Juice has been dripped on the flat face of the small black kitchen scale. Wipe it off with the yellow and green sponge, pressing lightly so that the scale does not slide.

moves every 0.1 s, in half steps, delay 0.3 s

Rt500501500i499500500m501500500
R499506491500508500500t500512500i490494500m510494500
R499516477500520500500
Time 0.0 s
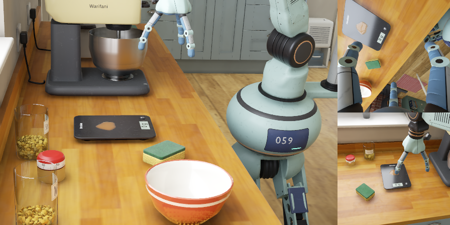C520 R511588624500600499599500514142t500418647i571541647m429541647e584519670

R499526464500530500500t500511499i491495499m509495499
R497532457500536500500t500507499i491495499m509495499
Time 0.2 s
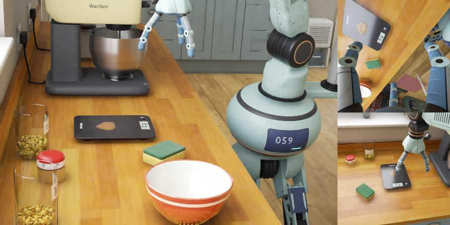C520 R511588624500600499599500513142t500419647i570541647m430541647e584519670

R496534453500538500500t500506500i490495500m510495500
R496536453500538500500t500505500i496497500m504497500
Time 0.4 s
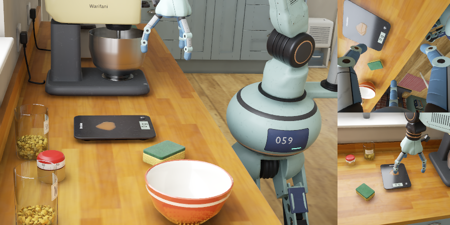C520 R511590621500600499600500504126t500429647i561535647m439535647e583519669

R496534453500538500500t500506500i495497500m505497500
R496534453500538500500t500505500i500499500m500499500
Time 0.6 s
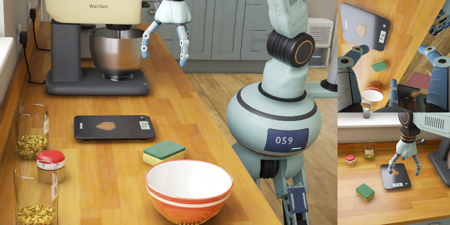C520 R511594616500600500599500489116t500433646i557533646m443533646e581521667

R498534453499538502500t500504501i487493500m513493500
R496534453499538502500t500501500i498499500m502499500
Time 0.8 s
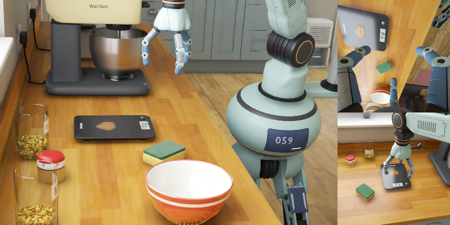C520 R510598610500600500596500472108t500437647i553531647m447531647e578525662

R497536451500540500500t500501500i496498500m504498500
R496536453498540499500t500501500i504502500m496502500
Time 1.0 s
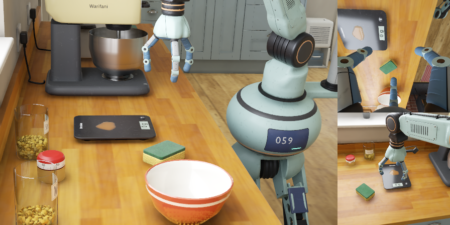C520 R510601606500600500592500462104t500440647i552530647m448530647e577526660

R498536453498538499500t500501500
R498536455500538500500
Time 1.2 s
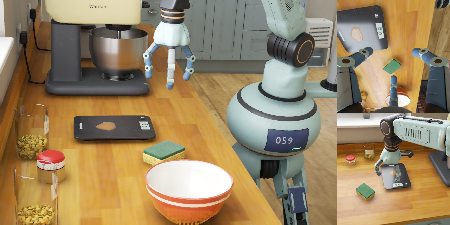C520 R509605601500600500586501448096t500441647i547527647m453527647e575529657

R497538457500538500500
R496542459499538502500
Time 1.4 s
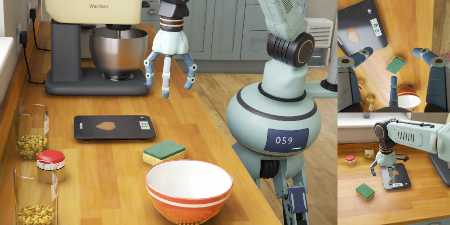C520 R509609595500600500577500436097t500441647i548528647m452528647e573533654

R498544461499538502500
R499546464500538500500
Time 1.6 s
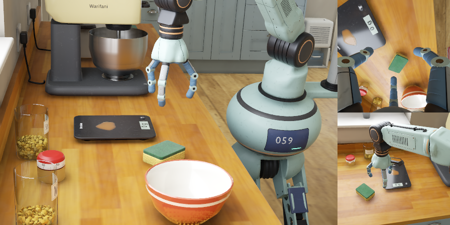C520 R509613590500600501567500426099t500442647i550528647m450528647e571536650

R497542470498536499500
R497536476497532501500
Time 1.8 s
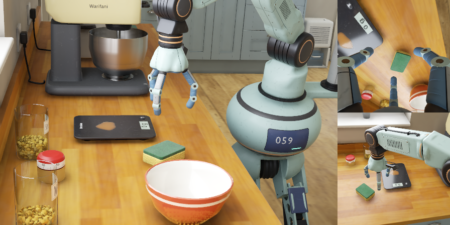C520 R508617586500600500556500417099t500442647i550529647m450529647e569540647

R500524487499522502500
R501510496500510500500
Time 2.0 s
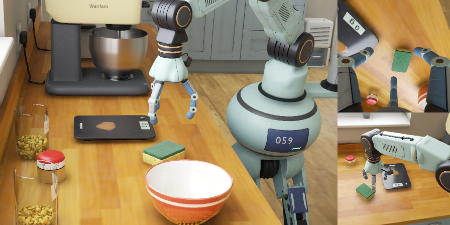C520 R508623582500600501543501410099t500442647i550529647m450529647e567544644

hold
hold
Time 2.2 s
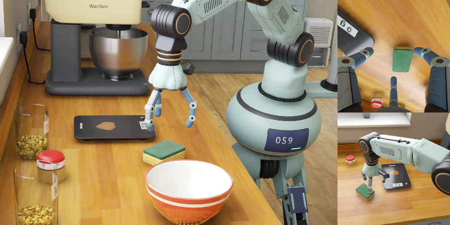C520 R508626580500600500533500406099t500442647i550529647m450529647e566547642

R499500496
R495506475
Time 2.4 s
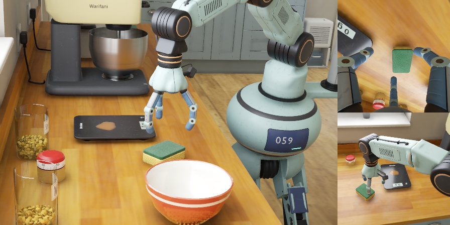C520 R508627580500600500530500405100t500442647i550529647m450529647e566548641

R492516453
R489532442
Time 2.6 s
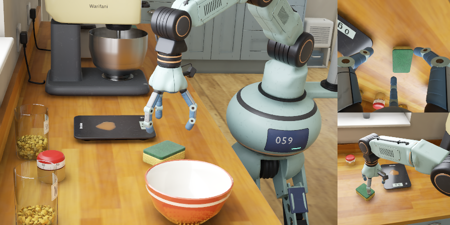C520 R508627580500600500531500405100t500442647i550529647m450529647e566548642

R491544444
R493548468
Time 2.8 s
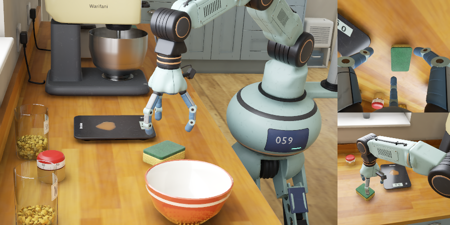C520 R507628575500600500531500405100t500442647i550529647m450529647e564553638

R497546491
R500536500
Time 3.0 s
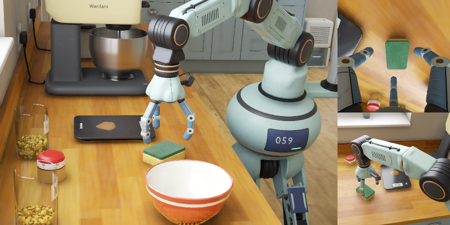C520 R506631570500600500531500405100t500442647i550529647m450529647e563558636

R502528501
R501516498
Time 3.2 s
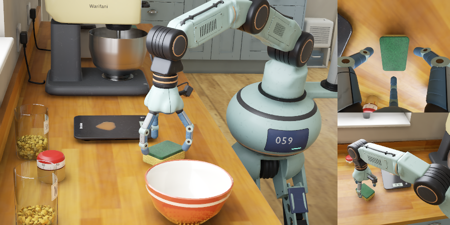C520 R506637567500600500531500405100t500442647i550529647m450529647e561565633

hold
R500500500
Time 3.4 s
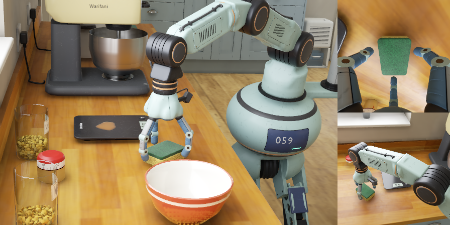C520 R506640567500600500531500405100t500442647i550529647m450529647e561566633

hold
Rt500507500i495497500m505497500
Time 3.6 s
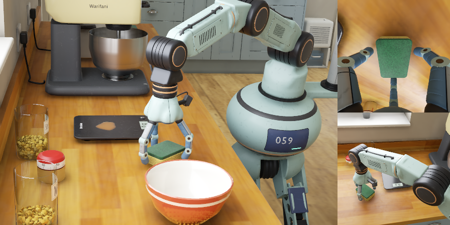C520 R506642567500600500531500405100t500442647i550529647m450529647e561566633

Rt500513500i490494500m510494500
Ri490494500m510494500
